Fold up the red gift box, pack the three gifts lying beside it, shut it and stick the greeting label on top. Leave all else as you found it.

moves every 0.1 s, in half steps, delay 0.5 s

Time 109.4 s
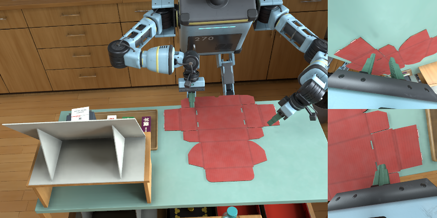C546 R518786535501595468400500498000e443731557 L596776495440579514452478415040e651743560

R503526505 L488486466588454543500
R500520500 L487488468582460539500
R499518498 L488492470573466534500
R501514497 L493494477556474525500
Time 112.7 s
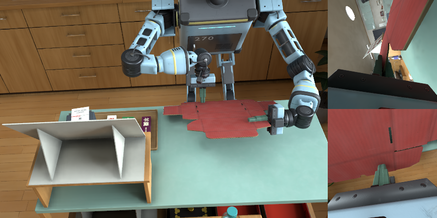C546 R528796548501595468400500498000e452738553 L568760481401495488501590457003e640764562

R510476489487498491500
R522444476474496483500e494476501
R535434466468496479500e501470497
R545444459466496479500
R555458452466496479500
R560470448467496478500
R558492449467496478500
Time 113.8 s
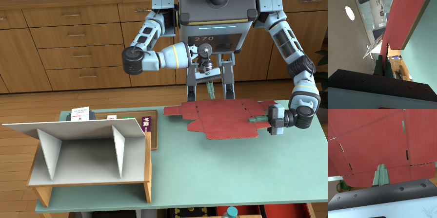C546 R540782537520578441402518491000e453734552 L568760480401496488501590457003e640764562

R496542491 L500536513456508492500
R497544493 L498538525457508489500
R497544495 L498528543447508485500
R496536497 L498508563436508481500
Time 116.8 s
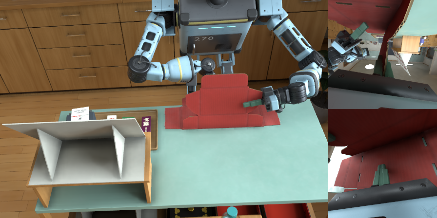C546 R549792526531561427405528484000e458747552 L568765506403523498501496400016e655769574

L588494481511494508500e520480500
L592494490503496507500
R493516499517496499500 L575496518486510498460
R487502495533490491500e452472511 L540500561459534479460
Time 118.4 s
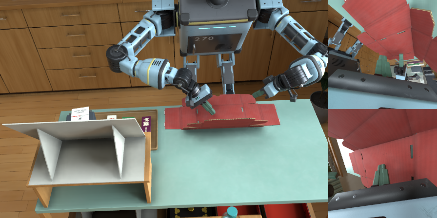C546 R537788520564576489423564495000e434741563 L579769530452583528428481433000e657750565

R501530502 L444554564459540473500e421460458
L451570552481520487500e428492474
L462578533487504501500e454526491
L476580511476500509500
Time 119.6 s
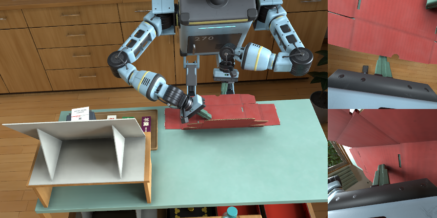C546 R535793519573569504431573501000e435749564 L554797555491593465400490501000e633747553

L500466438
L502482437
L501496440
L502506442
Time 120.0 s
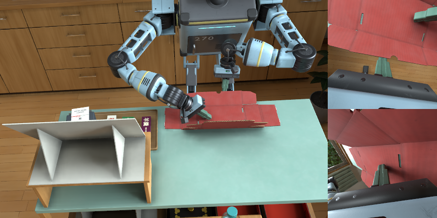C546 R535793519573569504431573501000e435749564 L554786550490593465400490501000e634739552

L501514451e503502501
L502518462e505510502
L502518471e504520503
L501516479
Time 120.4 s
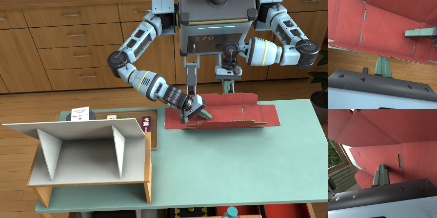C546 R535793519573569504431573501000e435749564 L554781540490593465400490501000e635736552

L502512486
hold
hold
hold
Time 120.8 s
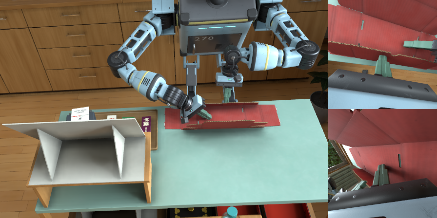C546 R535793519573569504431573501000e435749564 L554784531490593464401490502000e636739553

hold
hold
hold
L502492508
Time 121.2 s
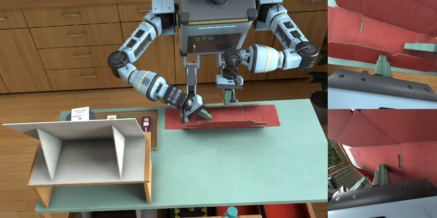C546 R535793519573569504431573501000e435749564 L554785530490593464401490502000e635739553

L502480523
L502478541
L505488557503500501500
L523514582515502504500
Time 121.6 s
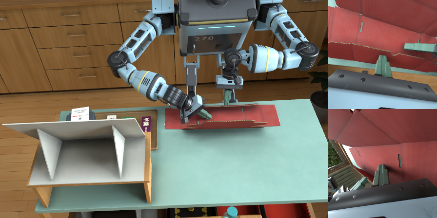C546 R535793519573569504431573501000e435749564 L554785530490593464401490501000e635739553

L549538594528504507500e559528527
L579540565538506506500
L600532524543504502500
L608520496536502501500
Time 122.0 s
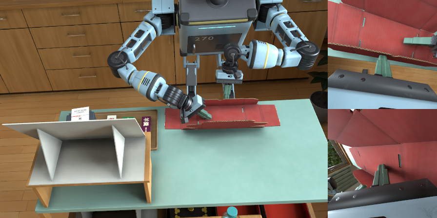C546 R535793519573569504431573501000e435749564 L554782537490593464401490501000e635738553

L602512481525502502500
L562506467513502500500
L519502451
L504502434e484490485
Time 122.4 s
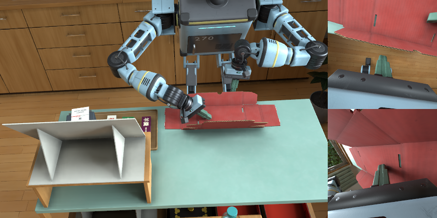C546 R535793519573569504431573501000e435749564 L566788553486598485401486502000e647743558

L506502422
L495502427
L479500437
L461500450
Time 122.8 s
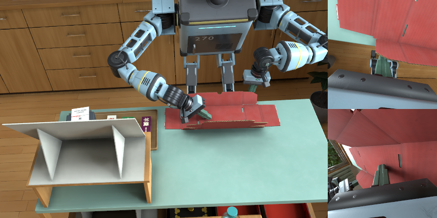C546 R535793519572569504431573501000e435749564 L583790546485599500401485501000e664744569

R502528508503498505500 L446502461
L441504479
L443502500
L445504524e462498480
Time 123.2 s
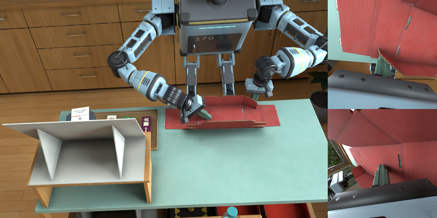C546 R534793519572569504431572501000e435749564 L583790532486599501401486501000e659742565

L449504537
L465502530
L483502517
L494504507
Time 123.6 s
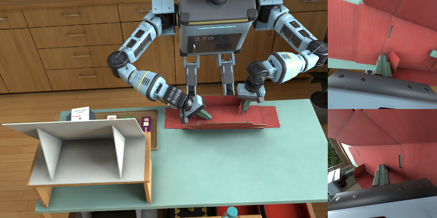C546 R534793519572569504431572501000e435749564 L572790527486599500401486501000e650743560

hold
L501504502502500499500
hold
hold
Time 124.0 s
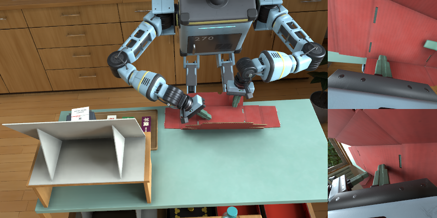C546 R534793519572569504431572501000e435749564 L563790533486599500401486501000e644743556

L525500464495500518500
L551498430490500536500
L581496422489500543500
L596498431487502544500
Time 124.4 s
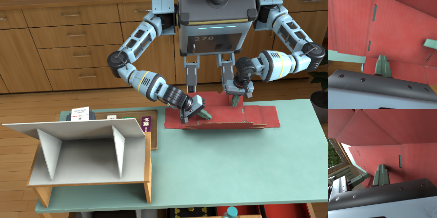C546 R534793519572569504431572501000e435749564 L563790534486599500401486500000e643743556

L604498429485500544500e587518577
L599500425486500542500
L578502408486500542500
L549506397487500539500
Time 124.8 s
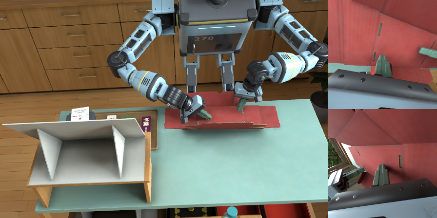C546 R534793519572569504431572501000e435749564 L572790523466594494406466502000e656747564

L512506393491500524500
L479504404497500508500
L444502442e439496449
L426502484e462496471
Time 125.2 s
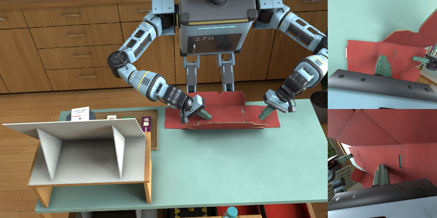C546 R534793519572569504431572500000e435749564 L593789506439578486421439507000e669752577

L442502518e494500496
L474500539
L499502560
L506500570
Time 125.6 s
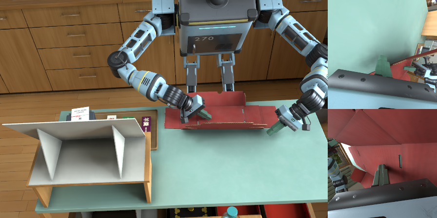C546 R534793519572569504431572501000e435749564 L590790488430569484429430509000e657755568

L496488557
L481476540
L463476529
L451482523
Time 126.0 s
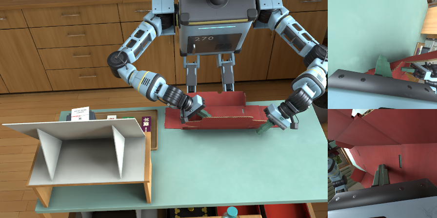C546 R534793519572569504431572501000e435749564 L583790496431570483428431510000e660755570

L442496514
L443510500e471502476
L443520491
L450526488
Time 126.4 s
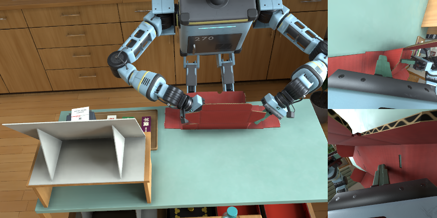C546 R534793519572569504431572501000e435749564 L581787505431570483428431510000e665755574

L467526487
L485518487
L494510492
hold
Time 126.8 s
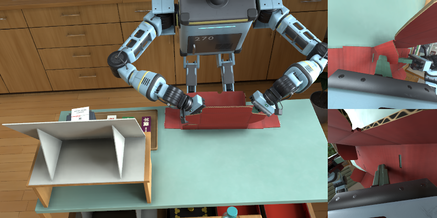C546 R534793519572569504431572500000e435749564 L567787507431570483428431510000e659755570

hold
hold
hold
hold
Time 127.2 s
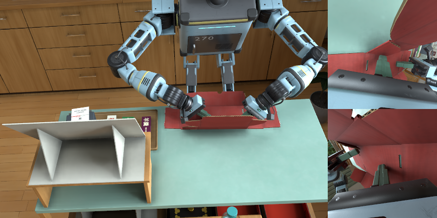C546 R534793519572569504431572500000e435749564 L563790505430570483428431510000e655757567

L500502496
hold
L500502496
hold
hold
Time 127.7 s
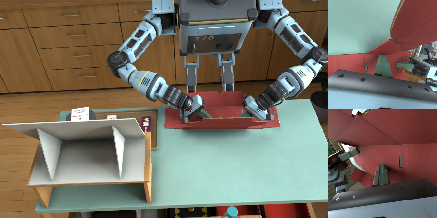C546 R534793519572569504431572500000e435749564 L562790505430570483428431510000e655757567

hold
L497498528502498477500
L495494555504498452500
L482494561505498440500
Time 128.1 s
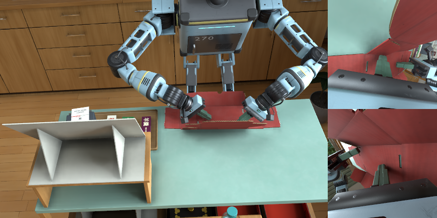C546 R534793519572569504431572500000e435749564 L562791504430570483428431510000e655757567

L474502552508496437500
L476510529506496438500e407444442
R501524506 L481516507504496443500e405452452
R497502508 L490522498502498466500
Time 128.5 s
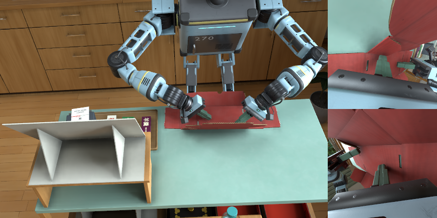C546 R534793519572569504431572501000e435749564 L562790509439577484421439509000e654752565

R488480508 L496524497501500488500
R453474504 L502522499
R415480498e449480537 L502524499
R402500504494504501500 L502526499
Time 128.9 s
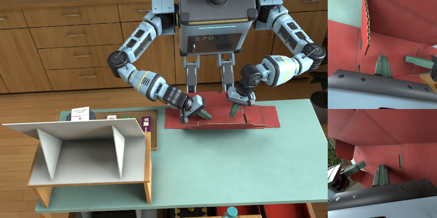C546 R534793519572569504431572500000e435749564 L557791517479597486402480504000e637741553

R409512503487506501500
R407512475486508502500
R402506442486508502500
R418504415485508500500e495496504
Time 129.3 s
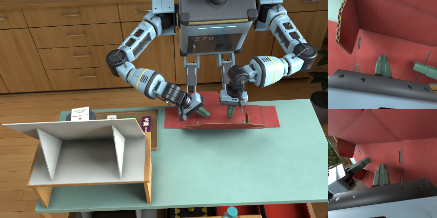C546 R527789520571570505430571501000e429746568 L556793517489598486401489504000e634741553

R447506401485508500500
R484506395486510502500
R516506402487510501500
R552502436491506500500
